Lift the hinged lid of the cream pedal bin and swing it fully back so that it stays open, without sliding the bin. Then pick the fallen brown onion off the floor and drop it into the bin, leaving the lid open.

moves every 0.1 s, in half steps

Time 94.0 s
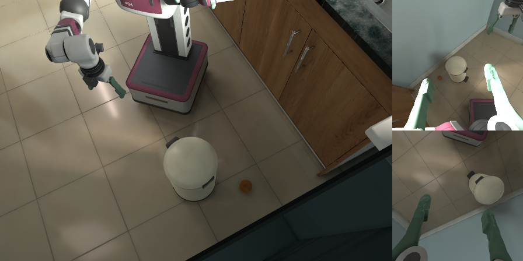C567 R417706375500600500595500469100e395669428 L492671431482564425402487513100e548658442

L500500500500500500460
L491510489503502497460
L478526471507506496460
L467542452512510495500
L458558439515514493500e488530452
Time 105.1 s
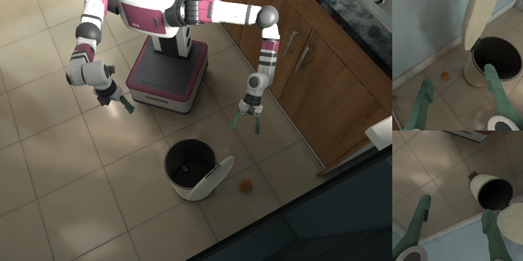C567 R417735375500600500595500469100e396698428 L539780366480572433403478505100e558709454

L521516509492486497500
L518514506492486497500e506522513
Re503494503 L518516503493486495500e504524505
L519518497496486495500e502524496
Re499500498 L518522493496486495500e499526490
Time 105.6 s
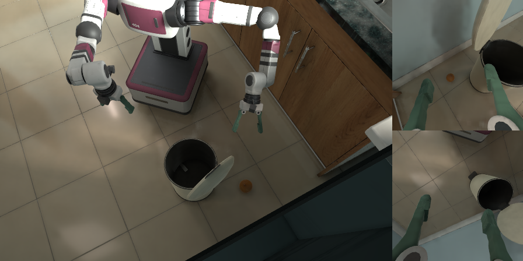C567 R417735375500600500595500469100e396697429 L543783367489567426402480496100e560714457

L528534484499482493500e502548490
L535544470499478490500
L533554453500476487500
L523560435501476489500
L514564427502478487500
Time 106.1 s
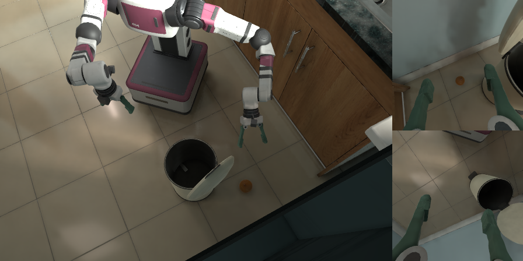C567 R417735375500600500595500470100e395698428 L550797355510566426403488477100e557738453

L509564424504480486500
L504554434505484488500
L500540450505490490500
L497522471502494493500
L499508490
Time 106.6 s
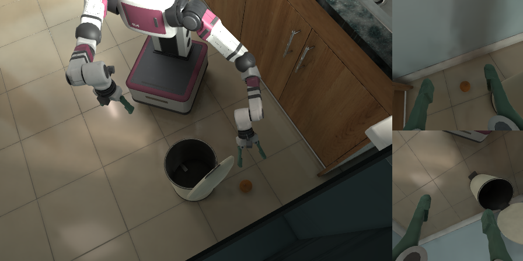C567 R417735375500600500595500469100e395698428 L550808341523567430406497466100e542756438

hold
hold
L500498500
hold
hold
L500498500
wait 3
R500504500 L500504500
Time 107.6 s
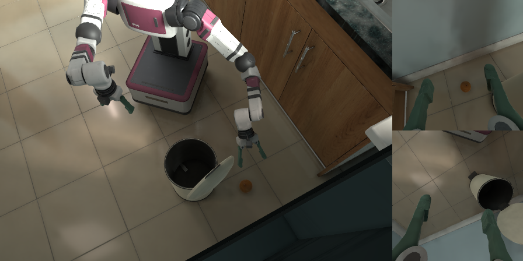C567 R417735375500600500595500469100e396698428 L550808341523567430406498466100e542756438

R500512500e500514500 L500510500e500512500
R500522500e500520500 L500520500e502522499
R498528501e500528500 L500528500e502530499
R498534501e500536500 L500536500e502536499
R500542500e499546498 L500542500e499542498
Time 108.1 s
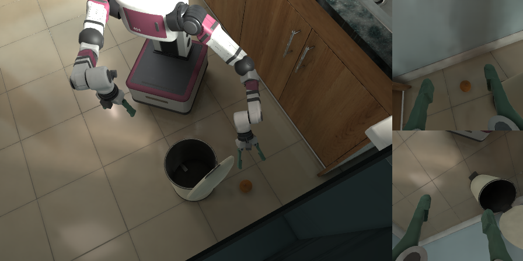C567 R417743375500600500595500469100e395704428 L550816341523567430406498466100e542763438

R500550500e496558495 L500550500e496544498
R500548500e496556495 L500546500e496542498
R500542500e499544498 L500540500e499538498
R498534501e500534500 L500534500e502536499
R498536501e500536500 L498536501e500538500
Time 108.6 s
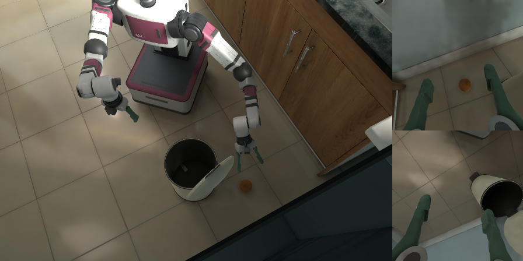C567 R417755375500600500595500469100e395718428 L550828341523567430406498466100e542774438

R500538500e500540500 L498540501e500538500
R500538500e500540500 L500540500e499538498
R500536500e500538500 L500536500e502536499
R498536501e500536500 L500534500e502536499
R498536501e500536500 L501536502e502538499
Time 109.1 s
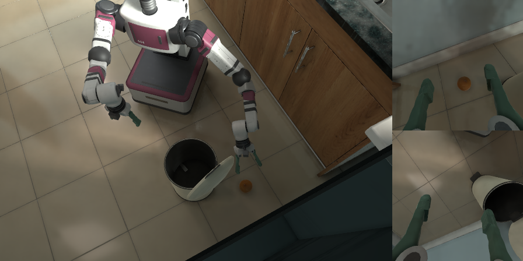C567 R417765375500600500595500469100e395729428 L550837341523567430406498466100e542785438

R500536500e501536502 L500536500e502538499
R500536500e501536502 L500536500e502538499
R500540500e500542500 L500540500e499540498
R500538500e500538500 L500536500e500538500
R500540500e500538500 L500538500e500538500
